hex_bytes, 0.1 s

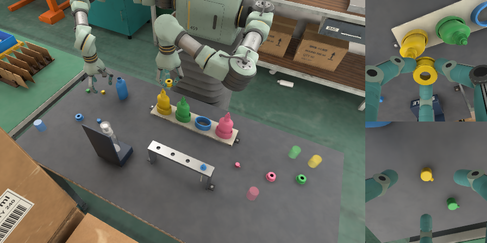R -397 802 862, 0 100 0, -96 0 -27, 77, tips 0 -47 147, 40 23 147, -41 23 147. L -45 651 722, 1 100 0, 96 -1 -29, 27, tips 0 20 147, 19 -12 147, -20 -11 147. Base. Camera 861, 1 79 62, 100 -1 0

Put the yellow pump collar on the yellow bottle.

80080080080080080074780080080080080080080080080080D7AE7FE80580E7B8EA6800800800800800800800800800800800800
